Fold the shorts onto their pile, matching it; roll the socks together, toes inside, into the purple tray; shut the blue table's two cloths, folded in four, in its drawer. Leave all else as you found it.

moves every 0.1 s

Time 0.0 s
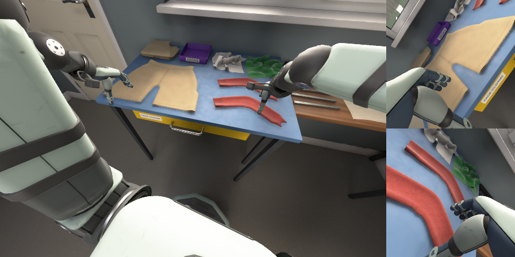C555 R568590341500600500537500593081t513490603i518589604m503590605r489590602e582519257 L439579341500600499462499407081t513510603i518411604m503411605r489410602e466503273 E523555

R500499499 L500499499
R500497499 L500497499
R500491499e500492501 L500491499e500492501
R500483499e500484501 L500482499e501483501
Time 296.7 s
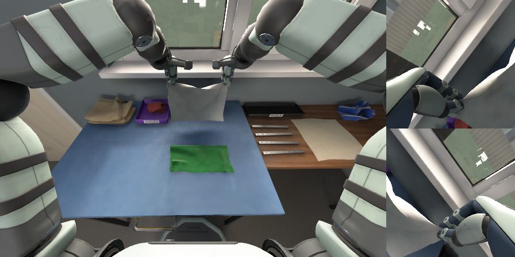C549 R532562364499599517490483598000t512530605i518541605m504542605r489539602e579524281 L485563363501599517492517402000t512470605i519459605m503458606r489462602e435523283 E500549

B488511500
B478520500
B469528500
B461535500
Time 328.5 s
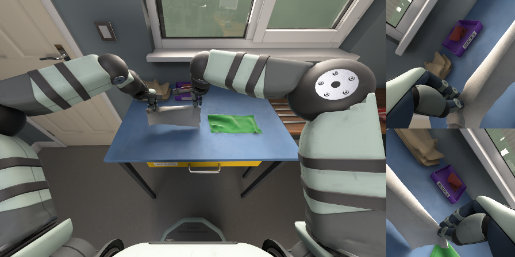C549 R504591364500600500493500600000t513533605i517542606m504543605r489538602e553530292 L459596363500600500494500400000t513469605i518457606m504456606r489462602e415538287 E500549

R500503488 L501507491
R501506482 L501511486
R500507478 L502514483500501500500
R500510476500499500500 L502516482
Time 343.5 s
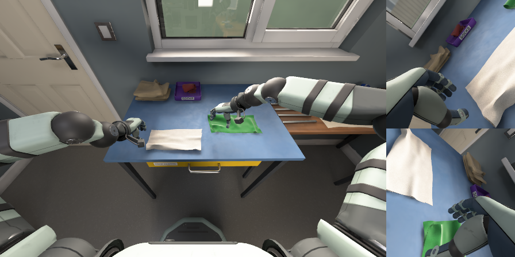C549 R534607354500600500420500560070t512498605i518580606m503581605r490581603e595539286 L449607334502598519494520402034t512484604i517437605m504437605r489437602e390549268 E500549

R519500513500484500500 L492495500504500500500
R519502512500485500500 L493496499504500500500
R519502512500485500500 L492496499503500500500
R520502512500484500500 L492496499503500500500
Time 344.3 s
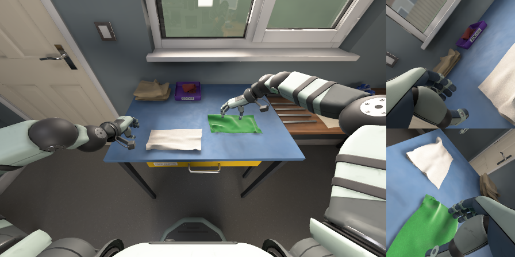C549 R550609365500600500402500519070t512498605i518580606m503581605r490581603e589545294 L442604335503596529494529405034t512484604i517437605m504437605r489437602e384555261 E500549

R519505510500485500500 L492497499504500500500
R516504508500487500500 L494497499503500500500
R511503505500491500500 L495498499502500500500
R506502502500495500500
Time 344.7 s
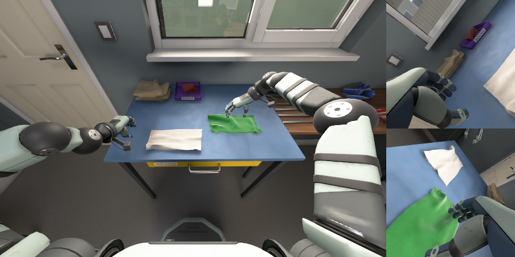C549 R556611369500600500400500500070t512498605i518580606m503581605r490581603e583552299 L439603335502594533494533406034t512484604i517437605m504437605r489437602e382558257 E500549

hold
R501500499
hold
Rt500501500i500499500m500498500
R500505498t500502500m501500500r500496500
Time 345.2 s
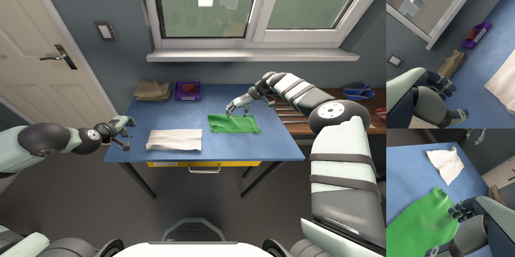C549 R557612369500600500400500499069t512498605i518580606m503580605r490581603e583553300 L439603335502594534494534406034t512484604i517437605m504437605r489437602e382558257 E500549

R500510498501501500500t500505501i500498500m500499500
R501514498t500501500i500500499m500499500r500500499
R501513498i500501500m499500500r500499500
R501513497t500505500i500498500m500498500
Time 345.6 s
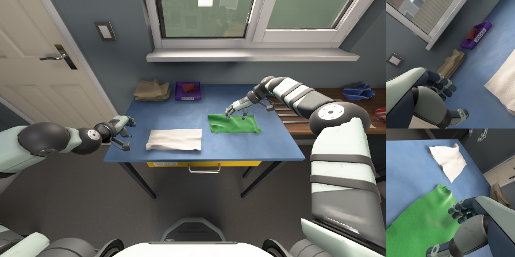C549 R557617369500600500400500500066t513501605i518579605m503579605r490578602e584554300 L439603335502594534494534406034t512484604i517437605m504437605r489437602e382558257 E500549

R500513498t500499500m500499500r500499500
R501514498t500501500i500499500
R500513498t500506500i500496500m500497500
R501508498t500499500i500499500m500499500
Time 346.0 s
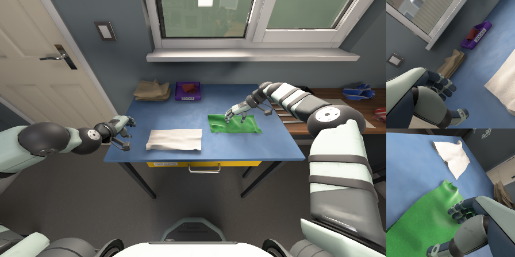C549 R557623368500600501400500500061t513504605i518576605m503578605r490577602e585557300 L439603335502594534494534406034t512484604i517437605m504437605r489437602e382558257 E500549

Rt500504500i500496500m500498500r500496500
Rt500497500i500502500m500500499r499500500
Ri500502500m500500499r500501500
Rm500501500
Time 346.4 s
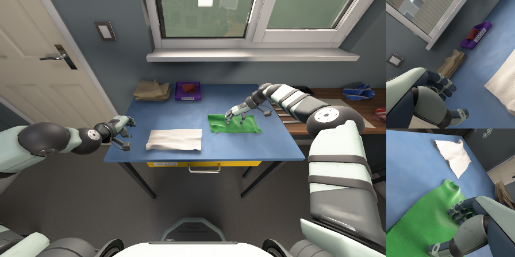C549 R557624368500600501400500500060t512503605i518576605m503576605r489576602e585557300 L439603335502594534494534406034t512484604i517437605m504437605r489437602e382558257 E500549

Rm500500501
R499499498
R499498498
hold
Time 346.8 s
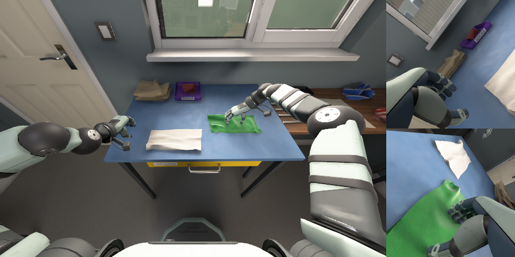C549 R557623368500600501400500500062t512502605i518577605m503576606r490577602e585557300 L439603335502594534494534406034t512484604i517437605m504437605r489437602e382558257 E500549

hold
hold
R500501499
R500502499
R500503499
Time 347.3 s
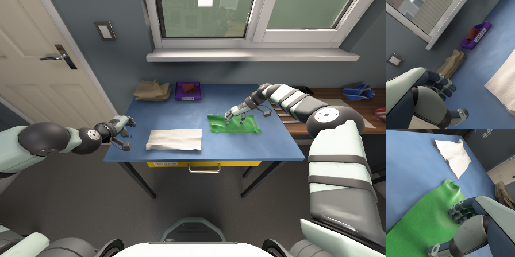C549 R557624368500600501400500500062t512502605i518577605m503576606r490577602e585557300 L439603335502594534494534406034t512484604i517437605m504437605r489437602e382558257 E500549

R501502499
R500502498
R500503498t500499500i500499500r500499500
R500503498t500505500i500496500m500498500r500495500
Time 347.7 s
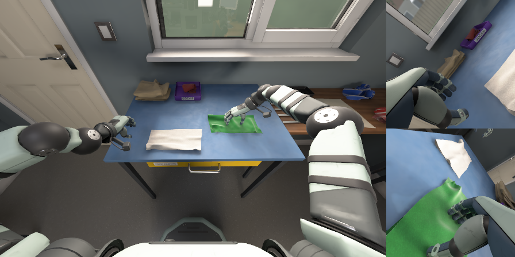C549 R557625368500600501400500500061t512502605i518576605m503576605r490577602e585558301 L439603335502594534494534406034t512484604i517437605m504437605r489437602e382558257 E500549

R501504499t501511500i500493500m500497500r500494500
Rt501514500i500492500m500495500r500495500
Rt500509500r500496500
Rt500505499m500495500r500495500
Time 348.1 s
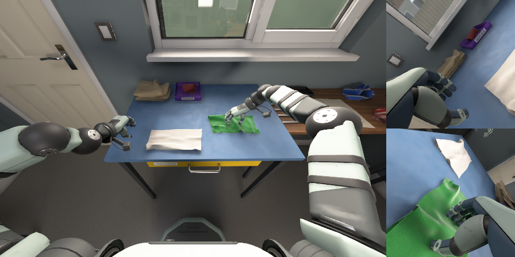C549 R557625369500600501400500500046t513511605i518569605m503572605r490570602e585558301 L439603336502594534494534406034t512484604i517437605m504437605r489437602e382558257 E500549

Ri500497500m500495500r500493500
Rt500501499i500497500r500494500
Ri500497500m500496500r500495500
Rt500501500i500497500m500496500r500496500
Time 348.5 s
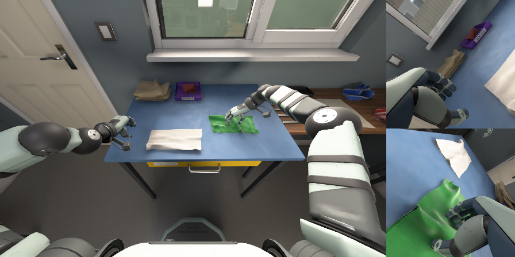C549 R556625369499600501400499499042t513512604i518567605m503568605r490563602e585558301 L439603336502594534494534406034t512484604i517437605m504437605r489437602e382558257 E500549

Rt500507500i500494500m500495500
R502503498t501514498i500490499m500494499r500498500
Rt501516497i500489498m500493499r500498500
Rt501514497i500490498m500493499r500496500
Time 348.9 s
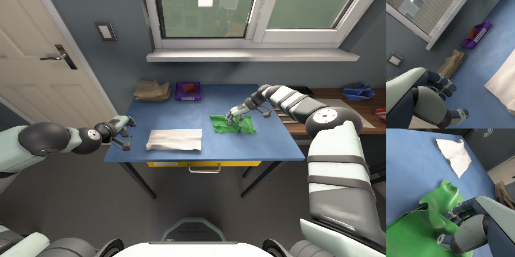C549 R557625369499600501400499500020t513526602i518557604m503560604r490560602e585558301 L439603336502594534494534406034t512484604i517437605m504437605r489437602e382558257 E500549

R501503498t501509498i500492499m500494500r500495500
Rt500507499i500494499m500495500r500495500
Rt500505499i500495499m500496500r500495500
Rt500505499i500495499m500496500r500495500
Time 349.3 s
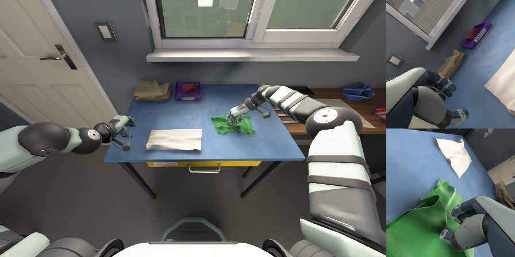C549 R557625368500600501400500499007t514533601i518550603m503554603r490553602e585558301 L439603336502594534494534406034t512484604i517437605m504437605r489437602e382558257 E500549

R501503499t500505499m500496501r500496500
Ri499496500r500497500
Rt500506498i499495499m500496500r500497500
Rt500507498i500494499r500497500
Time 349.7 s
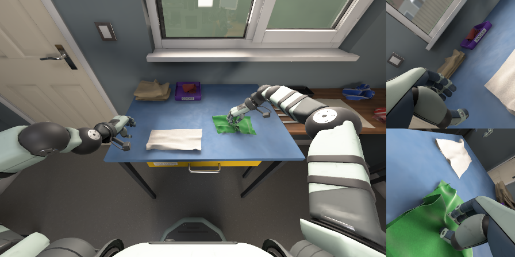C549 R557625369500600501400500499004t514533602i517549604m503551604r490550602e585558301 L439603336502594534494534406034t512484604i517437605m504437605r489437602e382558257 E500549

Rm500496500r500497500
Rt501507498
R502504498t501508497i499494498m500496499r500498500
R502504498t500509497i499493498m500496499r500498500
hold
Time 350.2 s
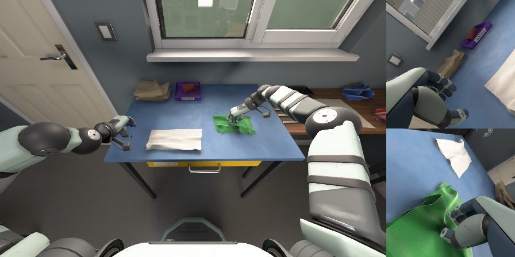C549 R557625369500600501400500499002t514534602i517548604m503549604r490546602e585558301 L439603336502594534494534406034t512484604i517437605m504437605r489437602e382558257 E500549

hold
Rt501509497i500493498m501496499r500499500
R502503498i500492498
Rt501510496r500499500
R502504498i500492497m500496499r500499500
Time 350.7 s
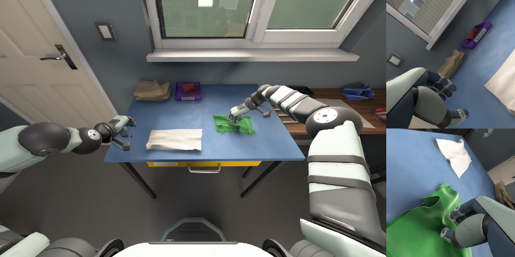C549 R557625369500600501400500499001t514533603i518547605m504548604r490544602e585558301 L439603336502594534494534406034t512484604i517437605m504437605r489437602e382558257 E500549

Rt501511496r500498500
Rm500496499
hold
Ri499492497m500495499
hold
R502503498
Rt501512496i500491497m500496498
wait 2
Rm500495498r500499500
R501499499500500500500t501512495
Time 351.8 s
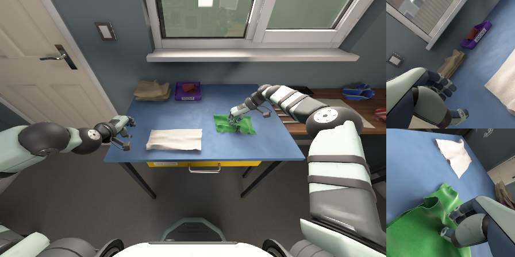C549 R557625369500600501400500499001t514534603i518547605m503547605r490543603e585558301 L439603336502594534494534406034t512484604i517437605m504437605r489437602e382558257 E500549

R501497499
R501493499499501500500
R501484498
R501475498
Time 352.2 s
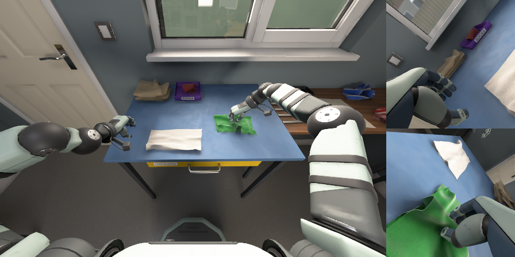C549 R557622368500600500400500500000t514534603i518547605m503546605r490542603e585556300 L439603335502594533494534406034t512484604i517437605m504437605r489437602e382558257 E500549

R501471498500500499500
R500470499499500499500
R500471499
R500471498
